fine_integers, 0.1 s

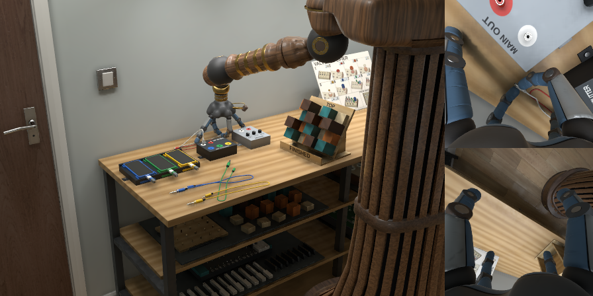R 412 -497 283, 0 0 -100, 0 100 0, 195, tips 0 -110 179, 109 0 179, 0 109 179, -109 0 179. L 815 308 8, 0 0 -100, -97 -26 0, 4, tips 0 12 162, 136 0 166, 0 -12 161, -138 0 164. Base. Camera -1331 1165 938, 85 -34 -39, -38 -93 -1
41167,-49670,28277,-4,-31394,-5,19540,0,-10963,17891,10945,2,17896,1,10942,17898,-10945,2,17896,81517,30777,829,-24877,19147,-8,384,0,1176,16180,13583,10,16579,21,-1168,16102,-13772,-31,16434,0,0,0

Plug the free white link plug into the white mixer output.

41154,-49680,28276,-3,-31391,2,19540,0,-10955,17894,10935,2,17900,1,10935,17900,-10935,2,17900,81523,30207,3049,-25143,18833,147,0,0,1043,16068,13587,5,16555,15,-916,15971,-13529,-31,16616,2,2,-1
